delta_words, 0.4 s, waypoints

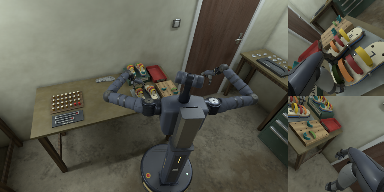R 598 974 1211, 0 100 0, -62 0 78, 82, tips 15 -2 124, 24 95 125, 6 95 125, -10 41 66, -21 39 59. L -11 1112 1237, -1 100 3, -94 0 -33, 65, tips 15 -7 124, 24 -86 125, 7 -87 125, -10 -42 56, -22 -42 51. Base. Camera 1143, 3 70 71, 100 -4 0

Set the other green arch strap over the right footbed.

R right 0 tipaway 0 close 1t500500500i500500500m500500500r500500500l500500500 L up 1 open 7t500503500i500497500m500497500r500501504l500503504 B500500501
